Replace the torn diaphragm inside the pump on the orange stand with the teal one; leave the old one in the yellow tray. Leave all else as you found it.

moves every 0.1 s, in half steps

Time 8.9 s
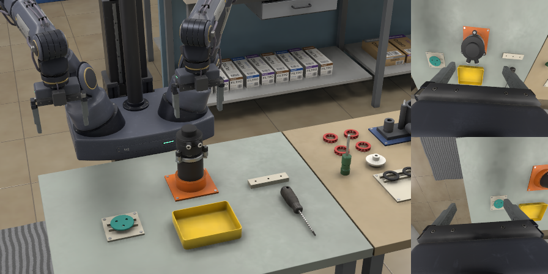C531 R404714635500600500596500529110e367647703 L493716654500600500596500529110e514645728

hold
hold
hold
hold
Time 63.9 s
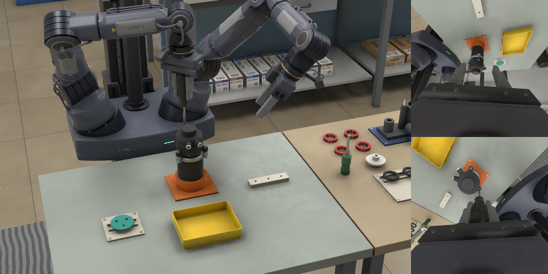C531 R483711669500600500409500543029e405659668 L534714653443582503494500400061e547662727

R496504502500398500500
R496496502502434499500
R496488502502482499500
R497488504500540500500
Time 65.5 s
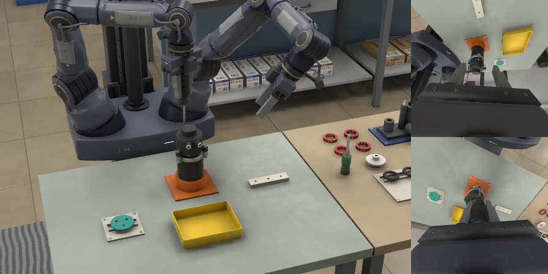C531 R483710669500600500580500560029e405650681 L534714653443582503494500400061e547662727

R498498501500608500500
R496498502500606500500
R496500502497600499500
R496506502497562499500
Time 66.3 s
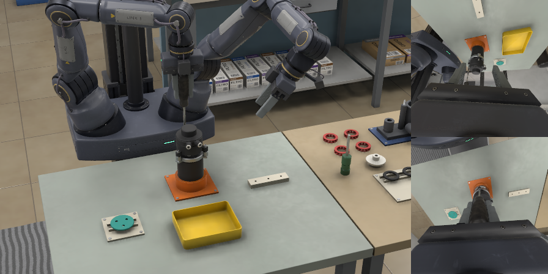C531 R483711669500600499596500527029e406648684 L534714653443582503494500400061e547662727

R498504501500388500500
R496504502500390500500
R496504502500390500500
R498506501500390500500
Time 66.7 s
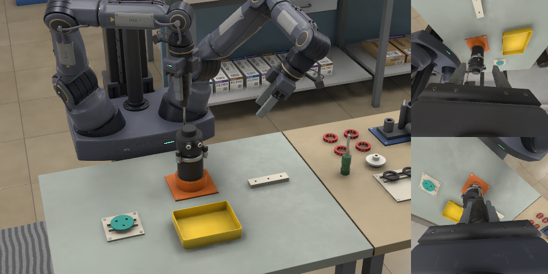C531 R483711669500600499548500588029e405651679 L534714653443582503494500400061e547663727

R498506501500388500500e499520467
R498506501500388500500
R496506502502388499500
R496506502500390500500
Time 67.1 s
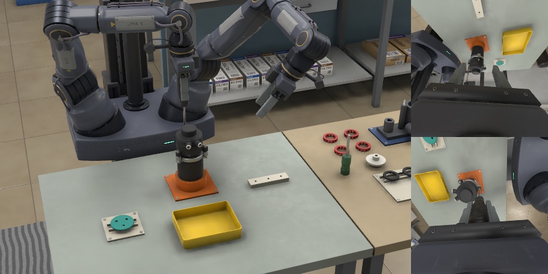C531 R483711669500600500469500595029e404654674 L534714653443582503494500400061e547662727

R496506502500386500500
R498506501500388500500e502528463
R498506501500388500500
R498506501502392499500
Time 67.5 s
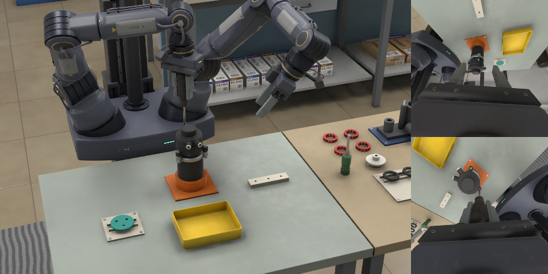C531 R483711669500600499409500542029e405659667 L534714653443582503494500400061e547662727

R498506501502398499500
R498506501500436500500
R498506501502474499500
R496506502502494499500
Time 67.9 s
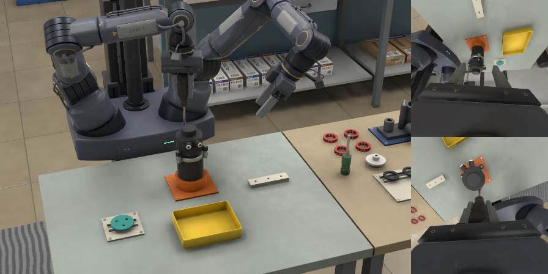C531 R483711669500600500400500505029e405662664 L534714653443582503494500400061e547662727

hold
R496504502
R498496501
R498490501500506500500
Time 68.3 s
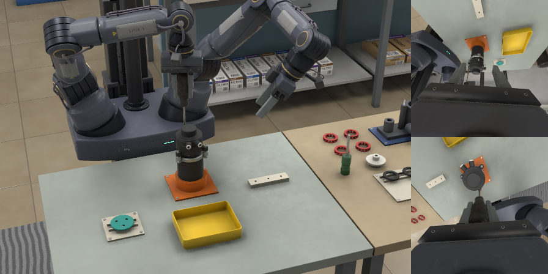C531 R483710669500600500400500505029e405662664 L534714653443582503494500400061e547662727

R497488504500544500500e502492508
R497492504500584500500e497484517
R498496501500604500500e496480524
R498498501500608500500
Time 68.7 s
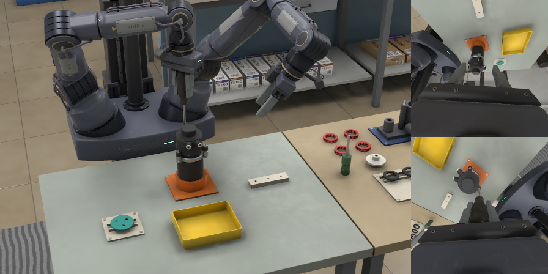C531 R483709669500600500422500563029e405659668 L534714653443582503494500400061e547662727

R496498502500608500500
R496498502500606500500
R496498502499606498500
R498498501500608500500e502486521
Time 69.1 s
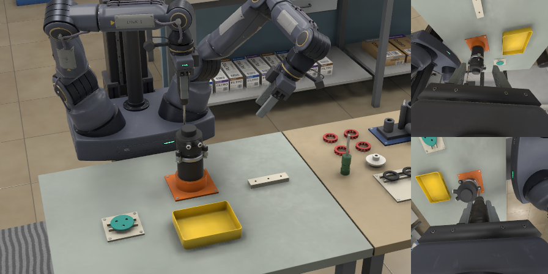C531 R483709669500600500491500600029e404654675 L534714653443582503494500400061e547662727

R498498501500606500500
R498500501500610500500
R496498502500610500500
R496498502500608500500
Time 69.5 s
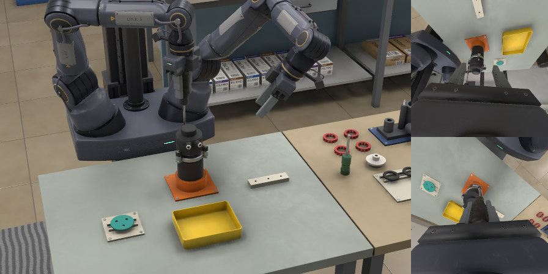C531 R483710669500600500557500582029e405651680 L534714653443582503494500400061e547663727

R496498502499610498500e503490519
R496498502499608498500
R496498502500606500500
R499500503500602500500
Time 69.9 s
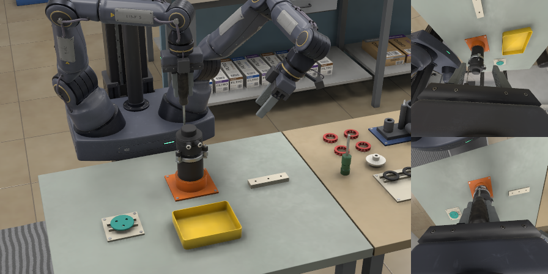C531 R483709669500600500600500505029e406648684 L534714653443582503494500400061e547663727

R499506503500564500500
R496512502500516500500
R496510500500458500500
R496506502500414500500
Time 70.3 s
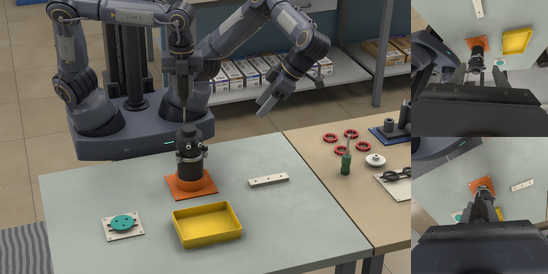C531 R483711669500600499600500499029e406648685 L534714653443582503494500400061e547663727

R498506501500394500500
R498506501500388500500e496516469
R498506501500390500500
R498506501502392499500
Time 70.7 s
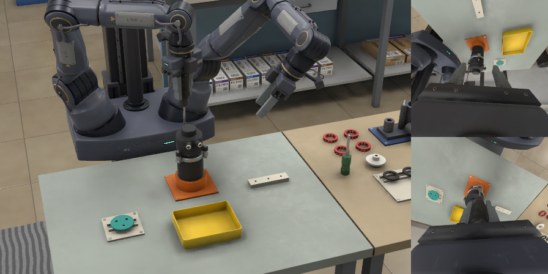C531 R483711669500600499572500570029e405650680 L534714653443582503494500400061e547663727

R496506502502388499500
R496506502500388500500
R496506502500386500500e498520468
R498506501500392500500
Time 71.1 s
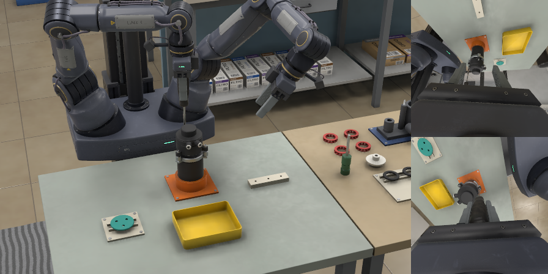C531 R483711669500600499498501600029e404653675 L534714653443582503494500400061e547663727

R498506501502390499500
R498506501500388500500
R496506502500390500500e501526466
R496506502500388500500
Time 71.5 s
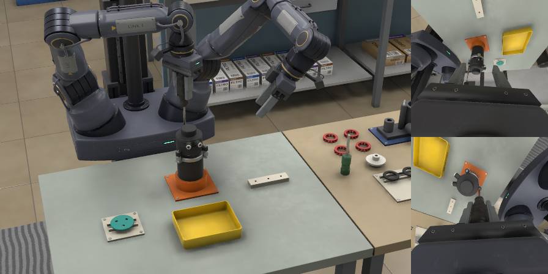C531 R483711669500600499420500560029e405658669 L534714653443582503494500400061e547662727

R498506501502388499500
R498504501502396499500
R496498502500436500500
R496490502500482500500
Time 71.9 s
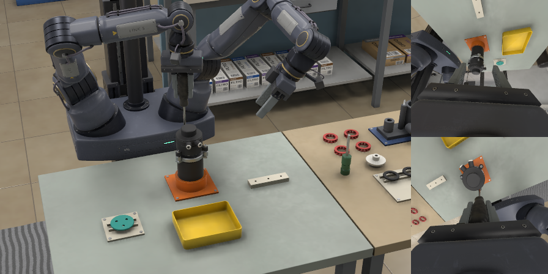C531 R483711669500600500400500507029e405662665 L534714653443582503494500400061e547662727

R496488502500538500500e501494506
R499492503500584500500e499486516
R498498501500606500500
R498498501500608500500
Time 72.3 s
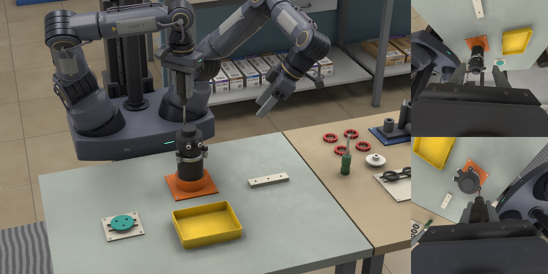C531 R483710669500600500421500562029e405659668 L534714653443582503494500400061e547662727

R496498502499608498500
R496498502499610498500
R496498502500608500500e500484522
R498498501500606500500
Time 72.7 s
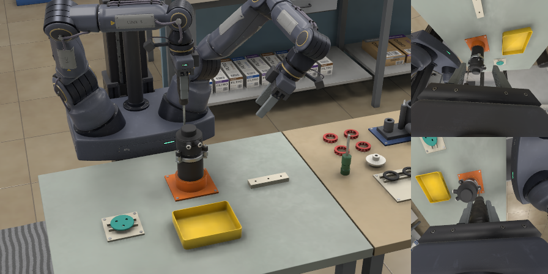C531 R483710669500600500491500600029e404654674 L534714653443582503494500400061e547662727

R498498501500608500500
R497498504502608499500
R496498502499608498500
R498498501499608498500e503490519
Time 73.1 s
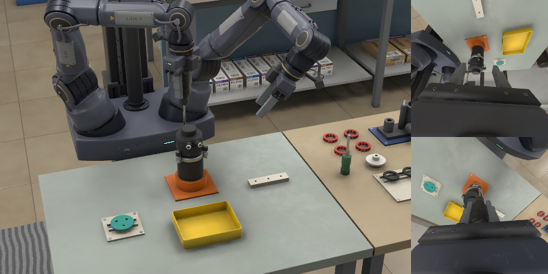C531 R483709669500600500566500575029e405650680 L534714653443582503494500400061e547662727

R496498502500606500500
R496498502500608500500
R498498501500606500500
R498500501500600500500
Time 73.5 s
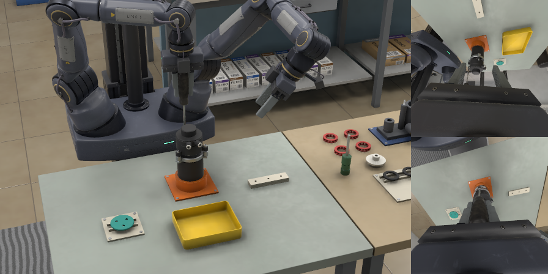C531 R483710669500600500600500505029e406648685 L534714653443582503494500400061e547663727

R496506502499564498500
R496512502499514498500
R496510502500458500500
R498506501500416500500
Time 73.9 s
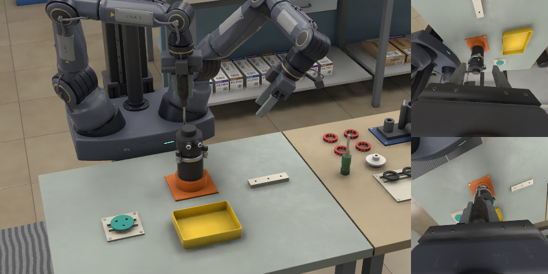C531 R483711669500600499600500508029e406648686 L534714653443582503494500400061e547663727

R498506501500394500500e497514470
R498506501500390500500
R498506501500390500500
R496506502500388500500
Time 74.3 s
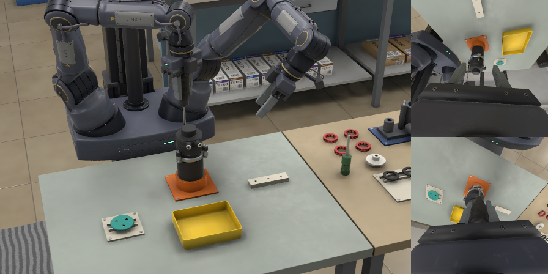C531 R483711669500600500564500577029e405650680 L534714653443582503494500400061e547662727

R496506502500388500500
R498506501500390500500e498520468
R498506501500388500500
R498506501500386500500
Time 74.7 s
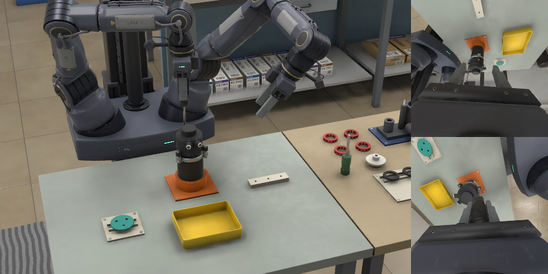C531 R483711669500600500488500599029e405654675 L534714653443582503494500400061e547662727

R496506502500388500500
R496506502500390500500e499526467
R498506501500390500500
R498506501502388499500
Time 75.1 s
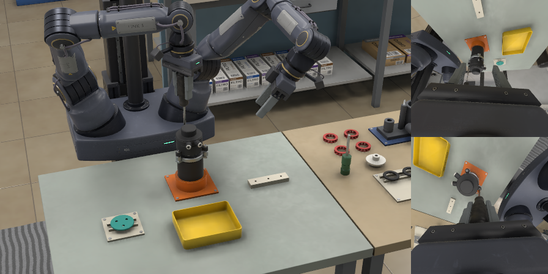C531 R483711669500600500420500560029e405658669 L534714653443582503494500400061e547663727

R498506501502390499500
R496506502500396500500
R496506502500434500500e504522476
R498506501502474499500
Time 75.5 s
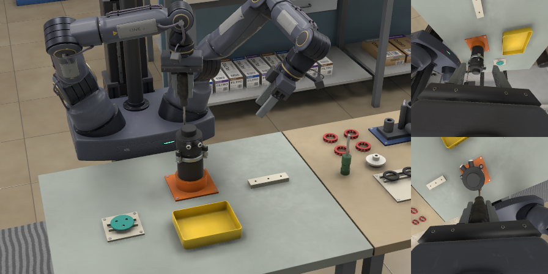C531 R483711669500600499400500506029e405662664 L534714653443582503494500400061e547663727

R498506501502494499500
hold
hold
R496498502
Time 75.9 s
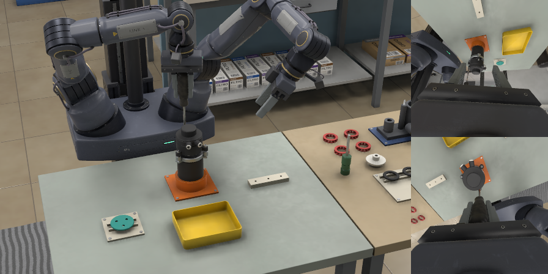C531 R483711669500600500400500505029e405663664 L534714653443582503494500400061e547663727

R496490502500506500500
R496488502500544500500
R499492503500584500500
R498496501500606500500
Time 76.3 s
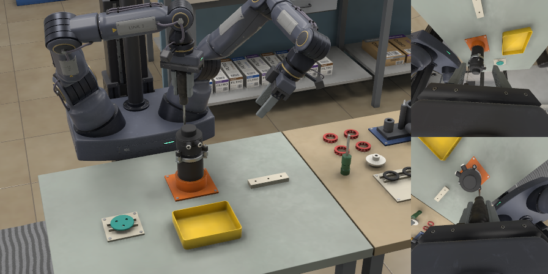C531 R483709669500600500411500545029e405660667 L534714653443582503494500400061e547663727

R498498501500610500500
R496498502499608498500e497482521
R496498502499606498500
R496498502500608500500
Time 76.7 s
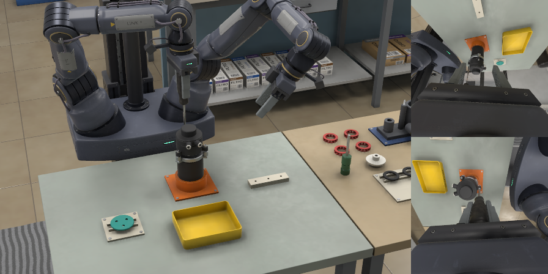C531 R483709669500600500471500596029e404655672 L534714653443582503494500400061e547662727

R498498501500610500500
R498498501500608500500
R496498502500608500500
R496498502500608500500
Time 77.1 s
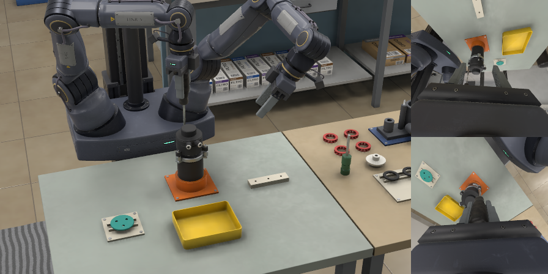C531 R483709669500600500550500587029e405651679 L534714653443582503494500400061e547662727

R498498501499608498500e502490517
R498498501499608498500
R496498502500610500500
R496498502500608500500
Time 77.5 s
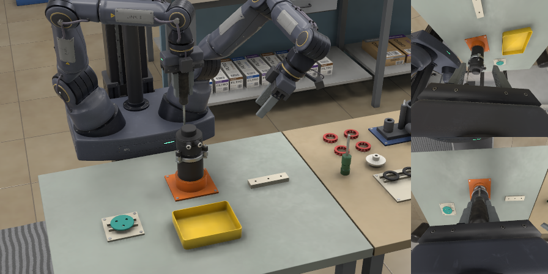C531 R483709669500600500597500523029e406649683 L534714653443582503494500400061e547662727

R499500503499600498500
R496508502499562498500
R496514502500516500500
R496510502500458500500
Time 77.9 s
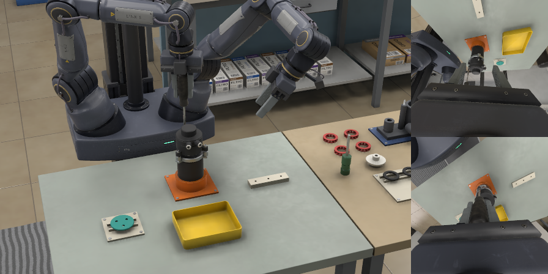C531 R483711669500600499599500488029e406647686 L534714653443582503494500400061e547662727

R498506501500414500500
R498506501500394500500e497516470
R498506501500392500500
R498506501500390500500
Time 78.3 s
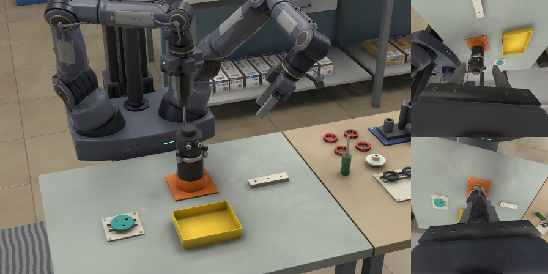C531 R483711669500600499578500562029e405650682 L534714653443582503494500400061e547663727

R496506502500388500500
R496506502500388500500
R498506501500388500500
R498506501501388502500e500522464
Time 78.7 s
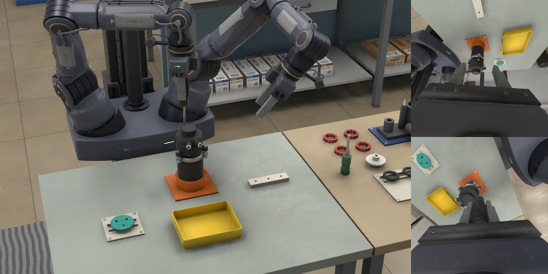C531 R483711669500600499508501600029e404652677 L534714653443582503494500400061e547663727

R498506501500390500500
R496506502502390499500
R496506502500388500500
R496506502500388500500e502528468
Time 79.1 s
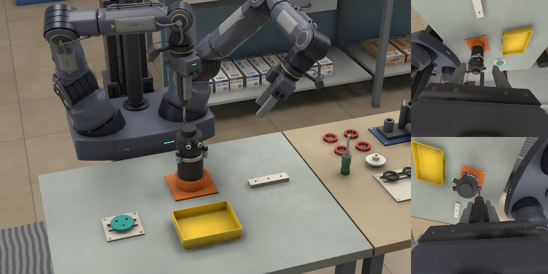C531 R483711669500600499433501574029e404656671 L534714653443582503494500400061e547662727

R498506501500390500500
R498506501502390499500
R498504501502398499500
R496498502500436500500
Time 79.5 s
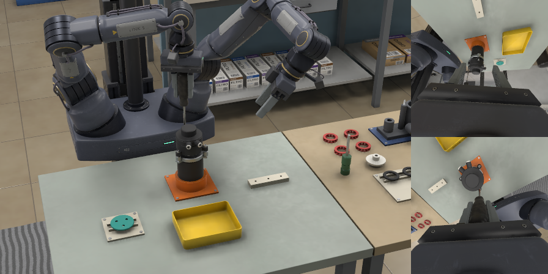C531 R483711669500600500401500515029e405661665 L534714653443582503494500400061e547663727

R496490502500482500500
R496488502500540500500e500494504
R498492501500584500500
R498498501500604500500
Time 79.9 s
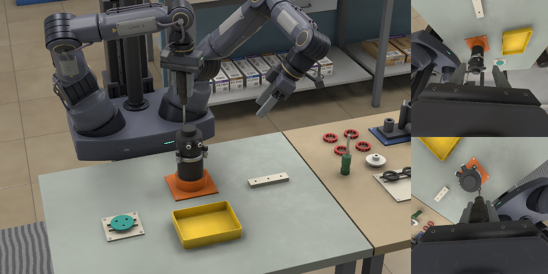C531 R483709669500600500411500545029e405660666 L534714653443582503494500400061e547662727

R498498501499610498500
R496498502499606498500
R496498502500608500500e500482522
R497498504500610500500
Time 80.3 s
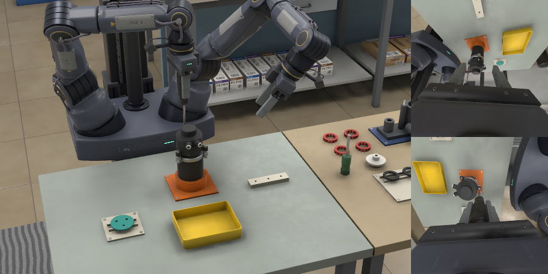C531 R483709669500600500471500596029e404655673 L534714653443582503494500400061e547662727

R498498501500608500500
R498498501500608500500
R496498502501610497500
R496498502499610498500e501488520
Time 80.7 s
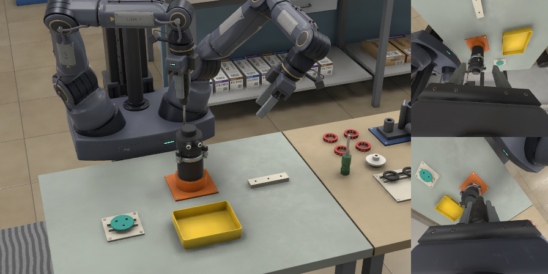C531 R483709669501600500550500587029e405651679 L534714653443582503494500400061e547662727

R496498502500608500500
R498498501500608500500
R498498501500608500500
R496498502500606500500
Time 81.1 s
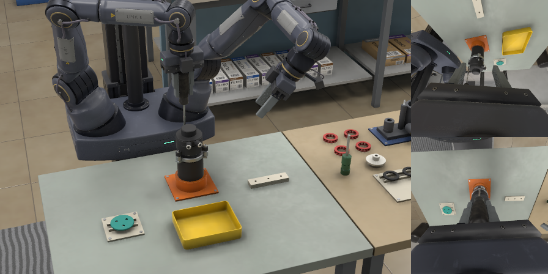C531 R483709669500600500597500524029e406649683 L534714653443582503494500400061e547662727

R496500502499600498500
R496506502499564498500
R496514502500516500500
R499512503500458500500
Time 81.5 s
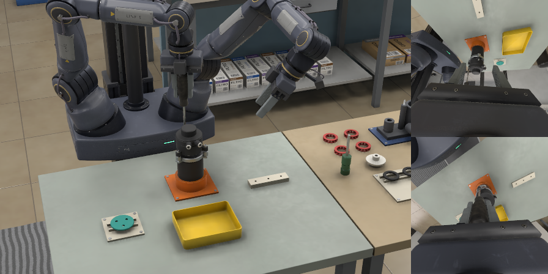C531 R483711669500600499600500492029e406647686 L534714653443582503494500400061e547662727

R498506501500414500500e497514475
R498506501500394500500
R498506501502390499500
R496506502500390500500
